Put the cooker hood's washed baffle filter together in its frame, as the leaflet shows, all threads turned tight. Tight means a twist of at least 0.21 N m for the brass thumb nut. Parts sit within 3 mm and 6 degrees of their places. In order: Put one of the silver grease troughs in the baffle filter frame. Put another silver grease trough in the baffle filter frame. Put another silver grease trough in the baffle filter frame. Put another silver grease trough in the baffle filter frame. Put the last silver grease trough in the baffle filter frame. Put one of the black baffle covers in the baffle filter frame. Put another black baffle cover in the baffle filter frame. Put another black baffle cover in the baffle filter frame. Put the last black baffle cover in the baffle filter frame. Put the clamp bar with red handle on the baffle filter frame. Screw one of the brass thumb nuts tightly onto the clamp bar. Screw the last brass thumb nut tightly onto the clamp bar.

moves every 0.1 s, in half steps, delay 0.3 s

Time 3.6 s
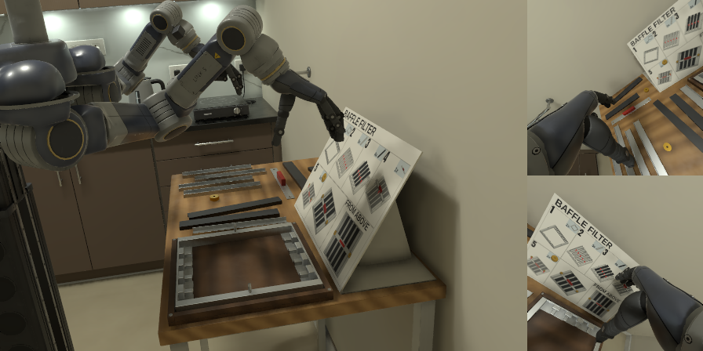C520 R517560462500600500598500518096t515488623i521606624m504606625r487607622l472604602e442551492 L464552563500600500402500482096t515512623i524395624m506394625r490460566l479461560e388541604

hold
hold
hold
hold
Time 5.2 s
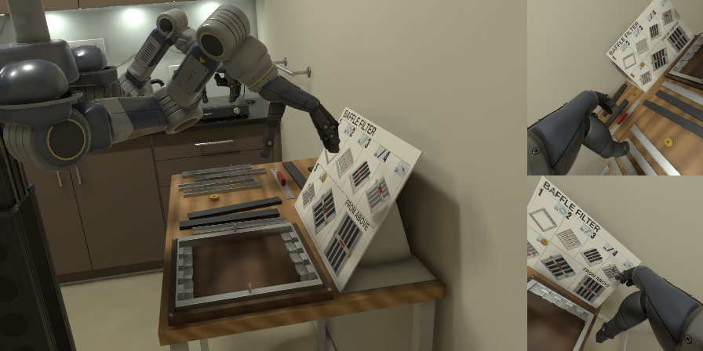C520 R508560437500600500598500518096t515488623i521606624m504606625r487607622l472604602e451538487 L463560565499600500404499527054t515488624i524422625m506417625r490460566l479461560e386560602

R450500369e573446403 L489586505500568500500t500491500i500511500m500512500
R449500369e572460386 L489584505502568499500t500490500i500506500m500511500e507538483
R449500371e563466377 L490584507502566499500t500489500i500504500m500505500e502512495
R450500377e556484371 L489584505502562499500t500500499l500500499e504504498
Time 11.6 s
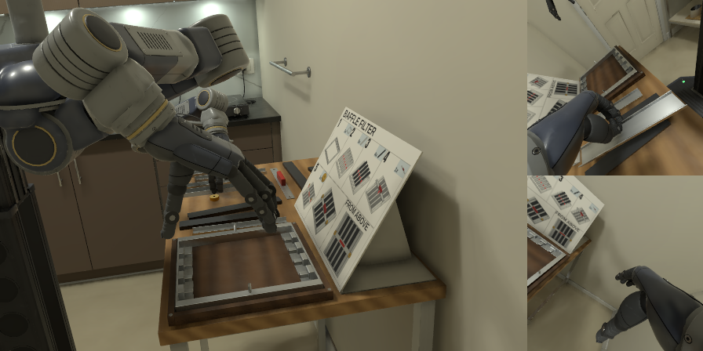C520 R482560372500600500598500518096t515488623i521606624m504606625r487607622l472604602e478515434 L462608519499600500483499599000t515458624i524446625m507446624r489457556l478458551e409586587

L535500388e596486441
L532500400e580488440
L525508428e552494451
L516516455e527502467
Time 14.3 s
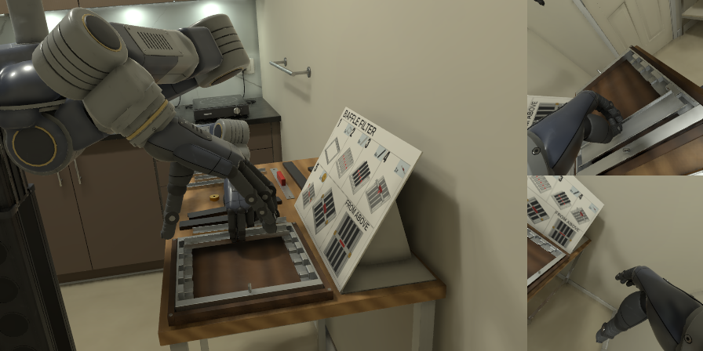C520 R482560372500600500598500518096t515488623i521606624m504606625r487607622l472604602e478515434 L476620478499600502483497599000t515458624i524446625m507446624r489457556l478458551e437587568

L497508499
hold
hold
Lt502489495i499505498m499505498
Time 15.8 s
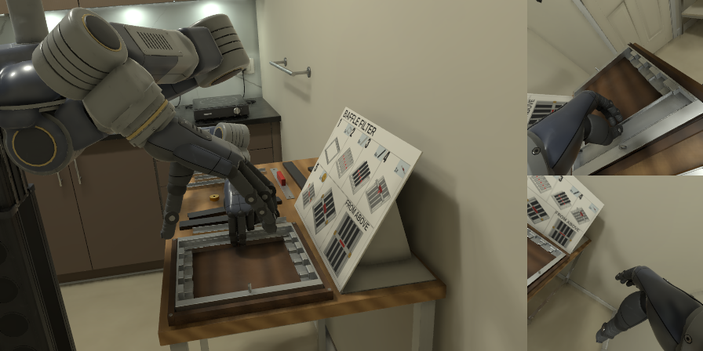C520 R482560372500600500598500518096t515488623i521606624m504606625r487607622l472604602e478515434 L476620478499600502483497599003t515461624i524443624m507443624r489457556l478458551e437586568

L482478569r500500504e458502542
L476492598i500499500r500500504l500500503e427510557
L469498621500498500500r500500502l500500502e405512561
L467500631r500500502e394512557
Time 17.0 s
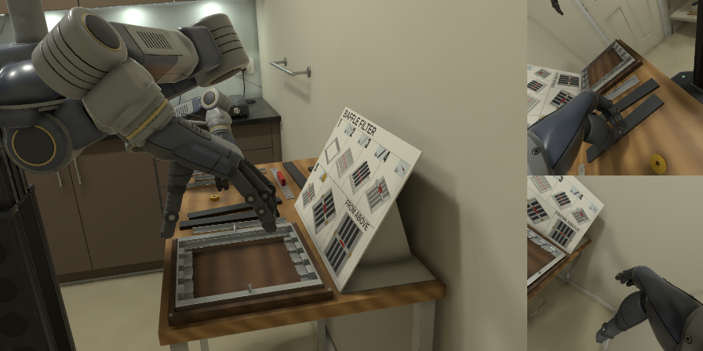C520 R482560372500600500598500518096t515488623i521606624m504606625r487607622l472604602e478515434 L461611545501600500482500598008t515465625i524442625m507442625r490460565l479461559e390585591

L472500622e475474512
L476502598e483470515
L483506570e486464518
L490522540e491480509
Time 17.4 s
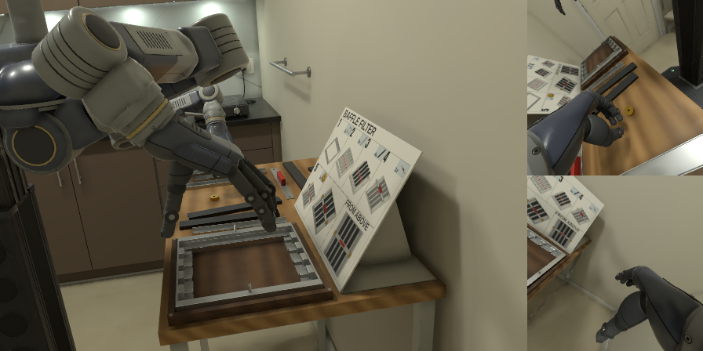C520 R482560372500600500598500518096t515488623i521606624m504606625r487607622l472604602e478515434 L454611573501600500482500598008t515465625i524442625m507441625r490459566l478461560e380581593

L496538515e496502497
L499536503
L498524501
L497512499
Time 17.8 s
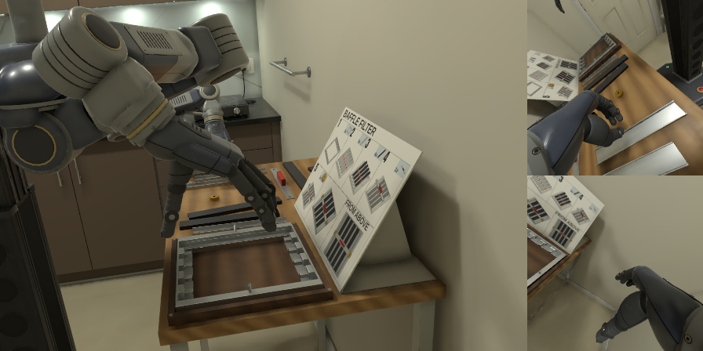C520 R482560372500600500598500518096t515488623i521606624m504606625r487607622l472604602e478515434 L452616584500600500482500598008t515465625i524442625m507441625r490459566l478461560e378577595

hold
hold
L499498498
hold
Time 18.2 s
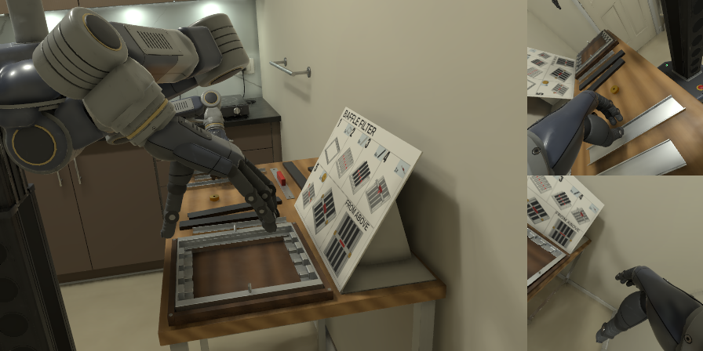C520 R482560372500600500598500518096t515488623i521606624m504606625r487607622l472604602e478515434 L452619584500600500482500598008t515465625i524442625m507441625r490459566l478461560e378578594

hold
L499498498
L500498496
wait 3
L497514499
L497530499
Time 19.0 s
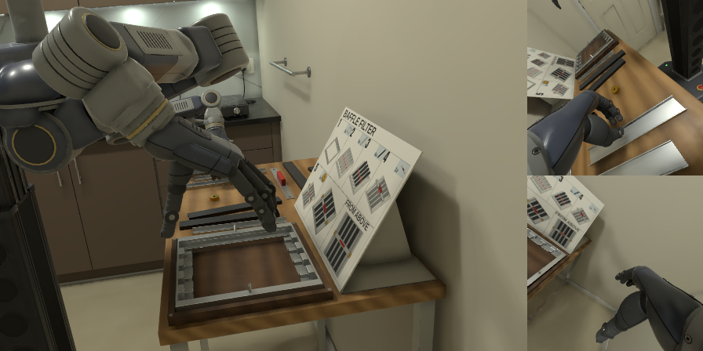C520 R482560372500600500598500518096t515488623i521606624m504606625r487607622l472604602e478515434 L452619583500600501482499598008t515465625i524442625m507441625r490459566l478461560e378579594

L497530499
L497522499
L497512499
hold
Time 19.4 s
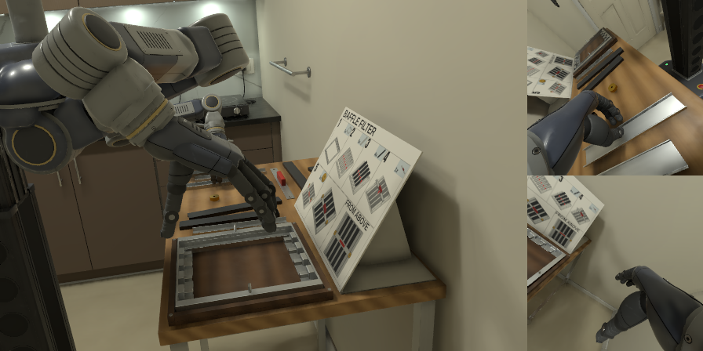C520 R482560372500600500598500518096t515488623i521606624m504606625r487607622l472604602e478515434 L452624583500600500482500598008t515465625i524442625m507441625r490459566l478461560e378581592

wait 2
Lt500494500i499505500m500504500
hold
Lt500494500i500505500m500505500
Lt500495498i500502499m500501499
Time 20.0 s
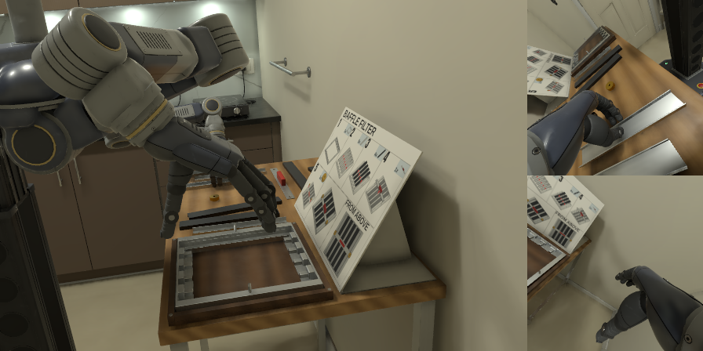C520 R482560372500600500598500518096t515488623i521606624m504606625r487607622l472604602e478515434 L452625584500600501482499598007t515464625i524442625m507442625r490459566l478461560e378581592

Lt501490496i499505498m499503498r500500498l501499498
Lt502485494i498507497m499506497r500500497
Lt502484494i498508497m499507497l501499497
Lr500500497l501500497
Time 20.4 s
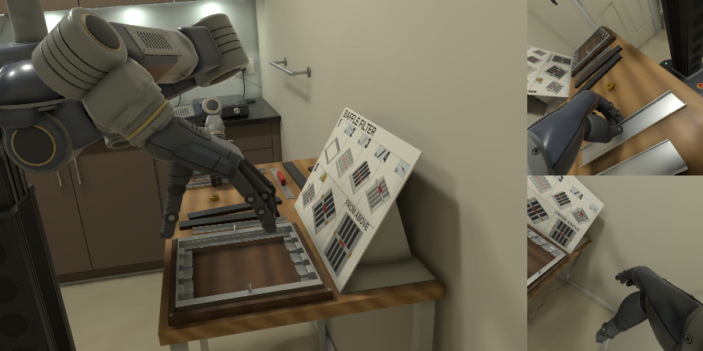C520 R482560372500600500598500518096t515488623i521606624m504606625r487607622l472604602e478515434 L452625583500600501482499598000t515459624i524445625m507445625r490459566l478461559e378581592

Li498509497r500500497
Ll500500498
Lr500500497l500500498
L500494500
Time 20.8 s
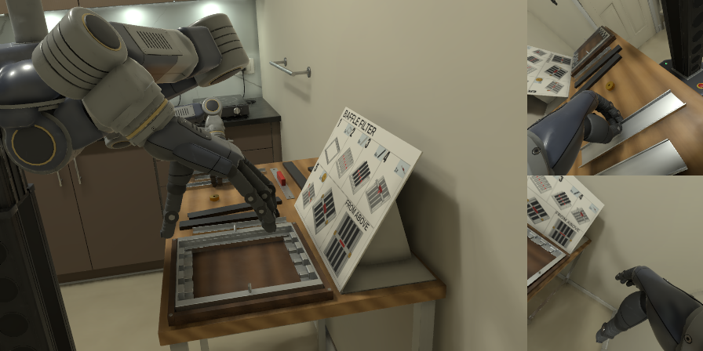C520 R482560372500600500598500518096t515488623i521606624m504606625r487607622l472604602e478515434 L452625583500600501482499598000t515458624i524446625m506445625r490460562l479461556e378581592

L500480500r500499497l500499498
L498458496e499480512
L497434490e501472517
L503430474t501486494r500499498l500499498e507476514
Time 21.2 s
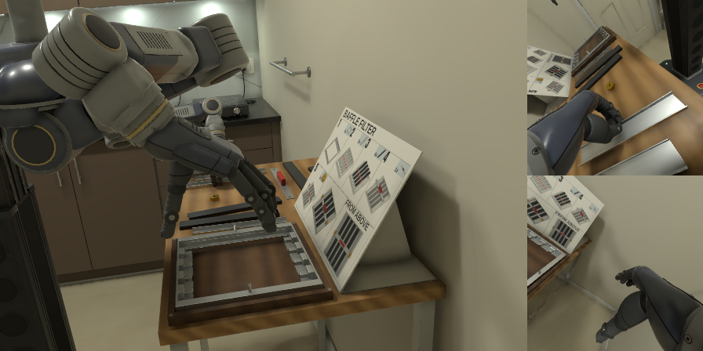C520 R482560372500600500598500518096t515488623i521606624m504606625r487607622l472604602e478515434 L452624584500600500482500598000t515458624i524446625m506446624r490460559l479460554e378581592

L510440446e513486509
L518462416503500501500e520496506
L524484389505500502500i498507497r500499499e532506502
L527496372507500501500e546512498
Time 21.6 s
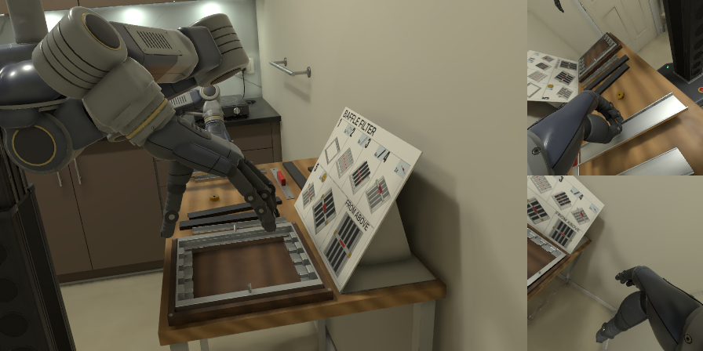C520 R481560372500600500598500518096t515488623i521606624m504606625r487607622l472604602e478515434 L453610577500600501482499598000t514458624i524446625m506446624r490458557l478459551e379576595

L528498365506500499500e561510497
L528498365504500500500e576506497
L528500365504500500500e594500493
L530500364506502499500e608496486
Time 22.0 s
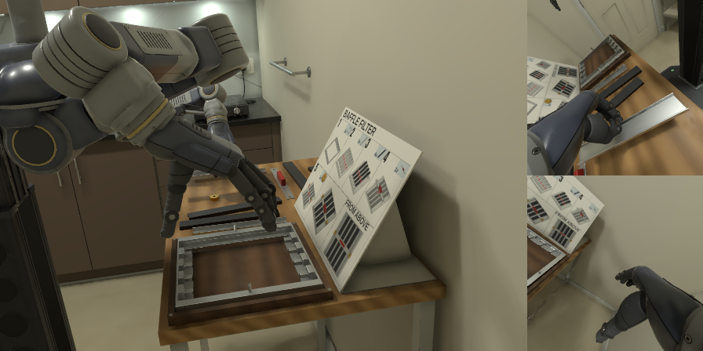C520 R482560372500600500598500518096t515488623i521606624m504606625r487607622l472604602e478515434 L459608551499600506482494598000t514458624i523446625m506446624r490457556l478459551e389577595

L530498364506502499500e620492473
L529498362504500500500e627488459
L529500362504500500500e630484442
L530500364506500499500e627482426
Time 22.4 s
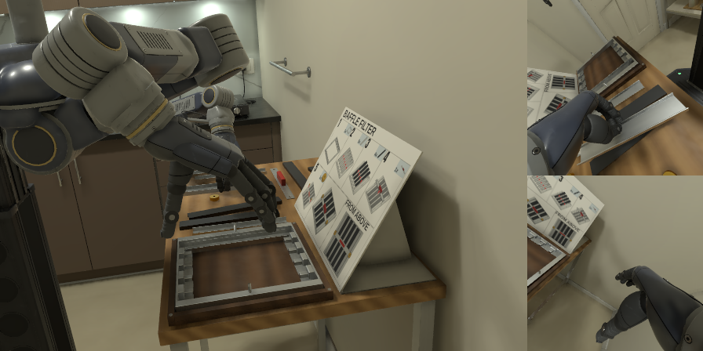C520 R482560372500600500598500518096t515488623i521606624m504606625r487607622l472604602e478515434 L466608521498599511483489598000t514458624i523446625m506446624r490457556l478459551e412576592

L531498365506500499500e619480410
L529498371506500499500e604478402
L526500379504500500500e587476399
L523500400504500498500e562480413
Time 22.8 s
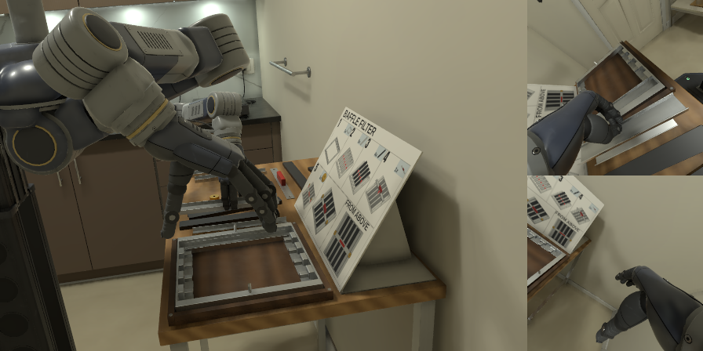C520 R482560372500600500598500518096t515488623i521606624m504606625r487607622l472604602e478515434 L472608491497599516484484597000t514458624i523446625m506446624r490457556l478459551e440572576

L516502430e538488435
L509514463
L505532487500500500500
L502538499
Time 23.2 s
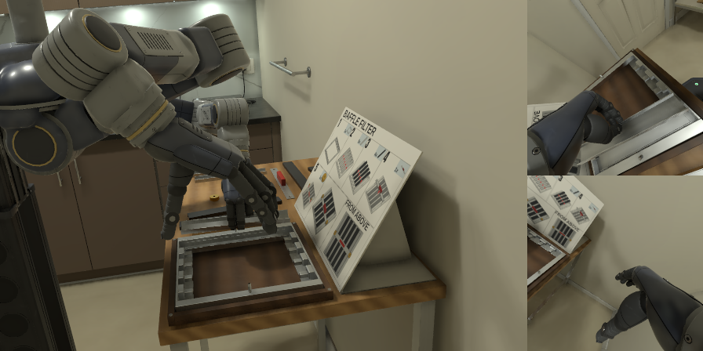C520 R482560372500600500598500518096t515488623i521606624m504606625r487607622l472604602e478515434 L477609468497598519484480597000t514458624i523446625m506446624r490457556l478459551e455568557

L498532501
L499518503
L498506501
L498500501
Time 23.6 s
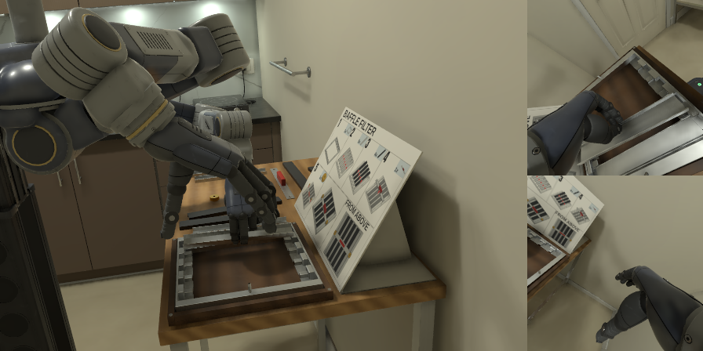C520 R482560372500600500598500518096t515488623i521606624m504606625r487607622l472604602e478515434 L478616466497598519484480597000t514458624i523446625m506446624r490457556l478459551e454571555

hold
hold
hold
hold
L497498504
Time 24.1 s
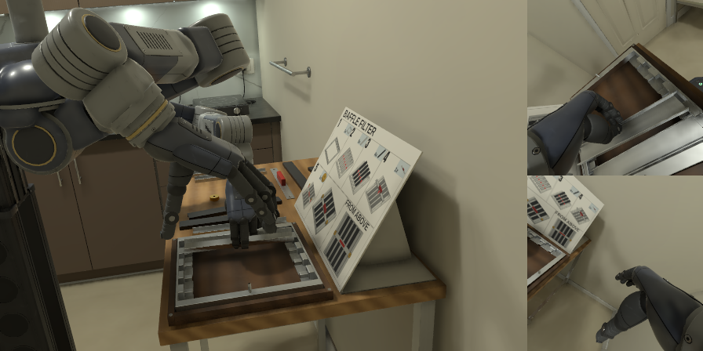C520 R482560372500600500598500518096t515488623i521606624m504606625r487607622l472604602e478515434 L478617466497598519484480597000t514458624i523446625m506446624r490457556l478459551e454572555

hold
L497498504
Lt501487495m500507497
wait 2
L498500501501494497500
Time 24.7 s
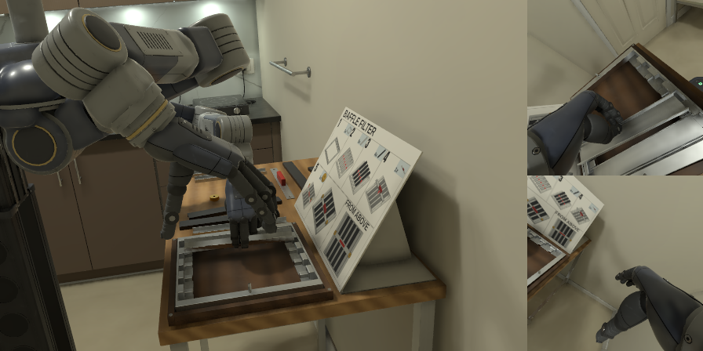C520 R482560372500600500598500518096t515488623i521606624m504606625r487607622l472604602e478515434 L478617467497598519484480597000t514458624i523446625m506446624r490457556l478459551e454572555

L497504499501490497500
L497512499500492500500
L498518501
L498518501
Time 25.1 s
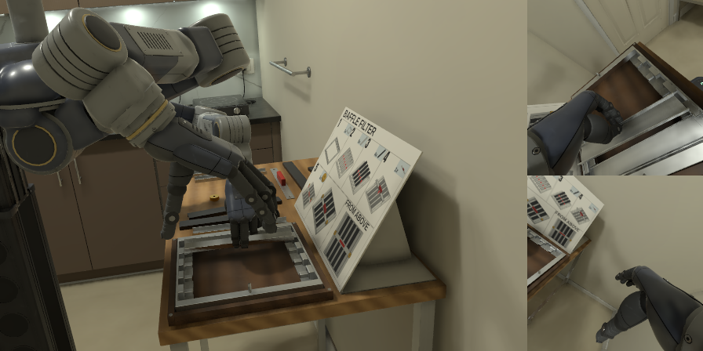C520 R482560372500600500598500518096t515488623i521606624m504606625r487607622l472604602e478515434 L478617467497598520480480596000t514458624i523447625m507446625r490457556l478459551e454572555

L497514499
L499508494
L500504491497500499500
L496502497486500498500e486512518
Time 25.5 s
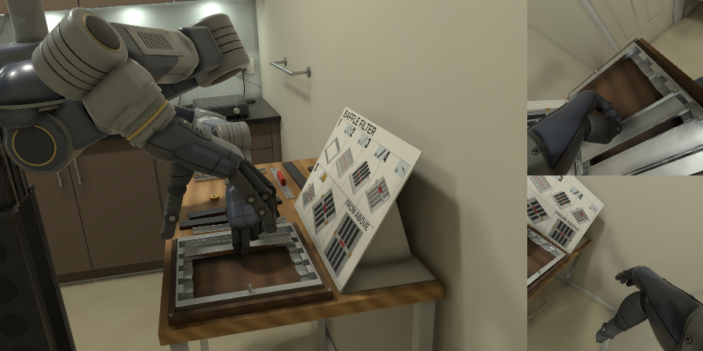C520 R482560372500600500598500518096t515488623i521606624m504606625r487607622l472604602e478515434 L478621466496598520479480596000t514458624i523447625m507446625r490457556l478459551e453574555

L496502506475500494500
L496502511472500493500
L495500509478500495500
L495500504488500499500
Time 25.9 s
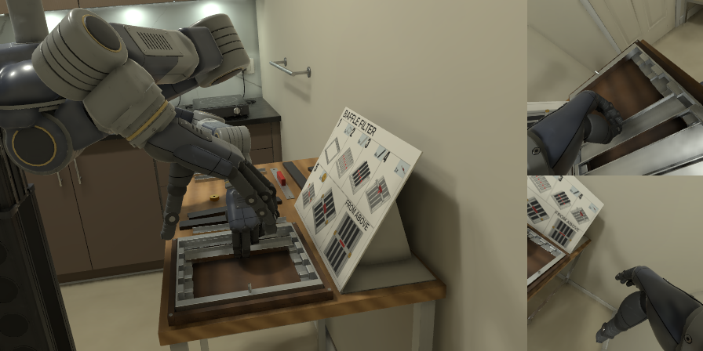C520 R482560372500600500598500518096t515488623i521606624m504606625r487607622l472604602e478515434 L478622465498599510478490597000t514458624i523447625m507446625r490457556l478459551e449577559

hold
L500500500500500500500
hold
Lt501490496i499505498m499505497
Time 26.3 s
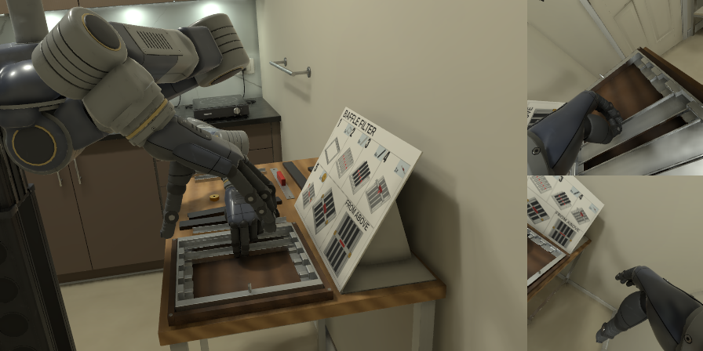C520 R482560372500600500598500518096t515488623i521606624m504606625r487607622l472604602e478515434 L477623466500600499478501598000t514458624i523447625m507446625r490457556l478459551e444582563

Lt500497499i500502499m500502499
Lt500501500i500499500m500499500
Lt500502500i500498500m500498500
Lt500503500i500497500m500497500
hold
Lm500499500
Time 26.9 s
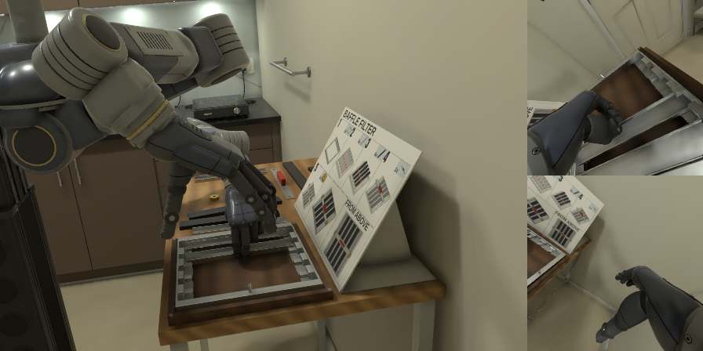C520 R482560372500600500598500518096t515488623i521606624m504606625r487607622l472604602e478515434 L478623466500600499478500598000t514460624i523445625m507444625r490457556l478459551e444582562

hold
L496498502
L496488502t500502500
L497472504r500501502l500501501
L498452505t501502500i500499500r500501504l500501503
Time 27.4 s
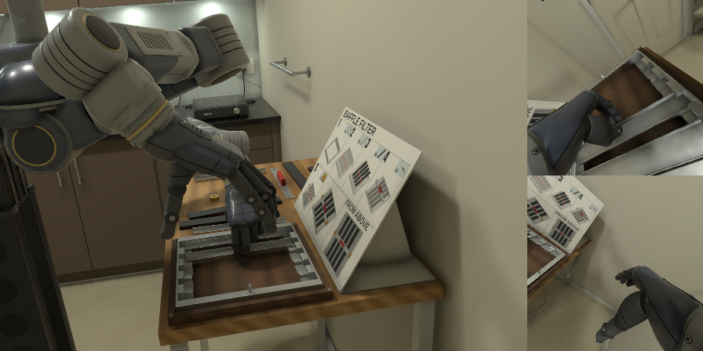C520 R482560372500600500598500518096t515488623i521606624m504606625r487607622l472604602e478515434 L478623466500600500478500598004t514462624i523443625m506443625r490457556l478459551e444582563

L495442513m500499500
L492456539r500501506l501501505e492482530
L490478567t500501501m500499501e469494550
L487492597500502500500r500501505l500500503e442504568
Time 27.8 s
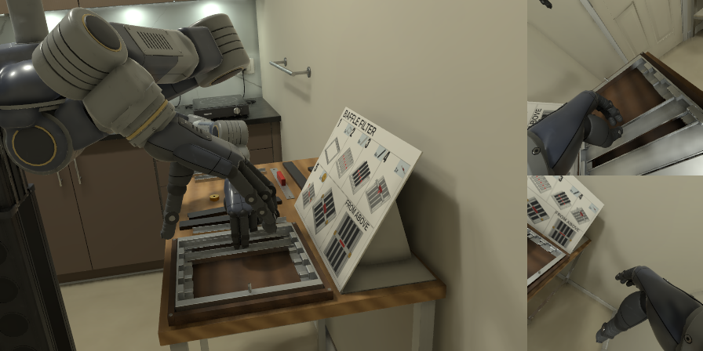C520 R482560372500600500598500518096t515488623i521606624m504606625r487607622l472604602e478515434 L477612468500600499478501598006t515464624i523442625m506442625r490459560l478460554e446578564

L482498620r500500502l500500502e421510576
L481500631r500500502l500500502e408510573
L482500635501502502500e404506564
L482500635e403502553
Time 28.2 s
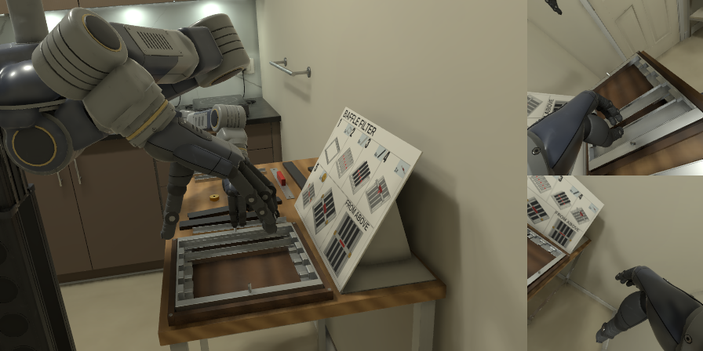C520 R482560372500600500598500518096t515488623i521606624m504606625r487607622l472604602e478515434 L475611487500600499479501598008t515465625i523442625m506441626r490460565l478460557e434579578

L482500635e407500542
L482500635502502499500l501501501e414498532
L482500635e423492524
L482500635501502502500e433488519
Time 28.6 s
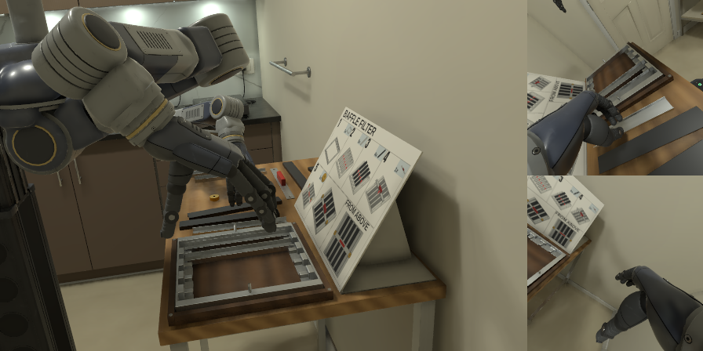C520 R482560372500600500598500518096t515488623i521606624m504606625r487607622l472604602e478515434 L472611517500600499480501598008t515465625i523442625m506441626r490459566l478460559e412580590

L483500637501502502500e445486515
L483500637e458482514
L483500637503502501500e468478513
L482500635e479476512
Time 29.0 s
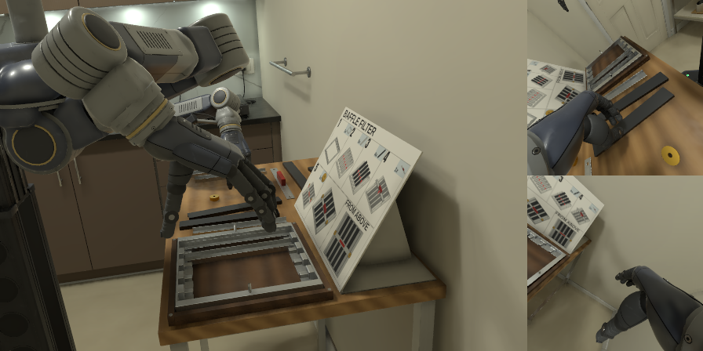C520 R482560372500600500598500518096t515488623i521606624m504606625r487607622l472604602e478515434 L468611551501600499481501598008t515465625i523442625m506441626r490460566l479461560e396578595

L482500633501502502500e491472513
L484498629e500470513
L486498620502502499500e508470512
L489502592e513476509
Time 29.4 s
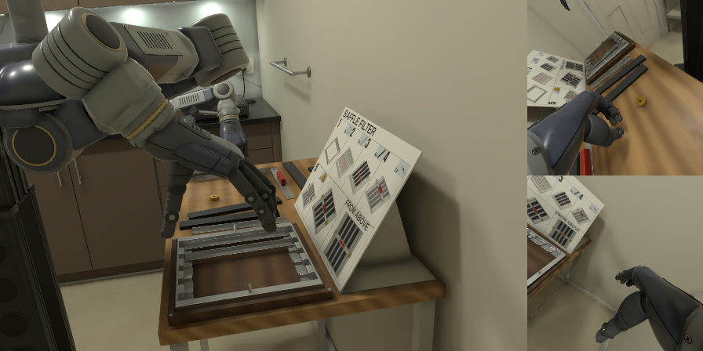C520 R482560372500600500598500518096t515488623i521606624m504606625r487607622l472604602e478515434 L465611577500600499482501598008t515465625i523442625m506441626r490460566l479461560e389573597

L491506564e514482507
L495524536
L498538514
L498536501
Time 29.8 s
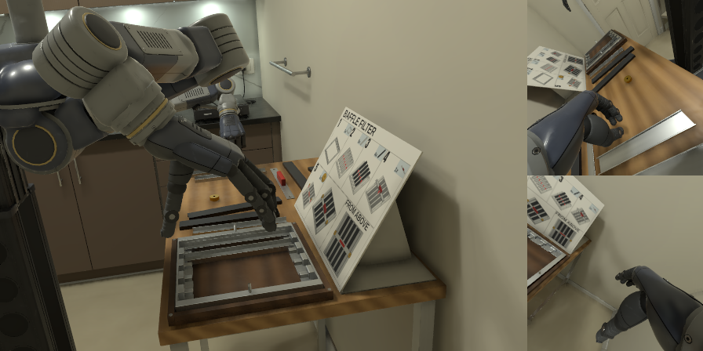C520 R482560372500600500598500518096t515488623i521606624m504606625r487607622l472604602e478515434 L462612598501600499483501599008t515465625i523442625m506441626r490460566l479461560e391568599

L499524498
L499510498
hold
hold
